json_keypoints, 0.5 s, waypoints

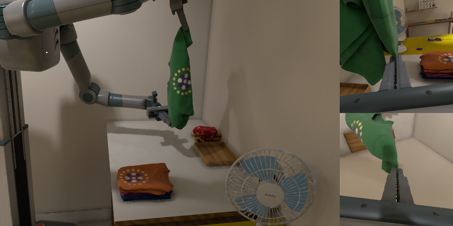R 691 135 1449, 33 54 -77, -8 83 55, 3. L 652 126 983, 47 -88 -11, -88 -47 0, 3. Base. Camera 671 -1387 1539, -2 95 -32, 100 4 5
{"right": {"points": [651.7, 70.1, 1542.0, 692.2, 125.8, 1443.1, 690.3, 145.0, 1455.8]}, "left": {"points": [595.8, 231.3, 995.8, 642.2, 120.8, 982.9, 662.1, 131.4, 982.8]}, "base": [0.0, 0.0, 0.000]}

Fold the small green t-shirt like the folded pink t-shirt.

{"right": {"points": [651.7, 70.3, 1542.1, 692.1, 127.4, 1444.0, 690.4, 144.0, 1455.0]}, "left": {"points": [595.8, 231.5, 995.6, 643.3, 121.6, 982.8, 661.0, 131.1, 982.8]}, "base": [20.0, -28.3, 0.120]}
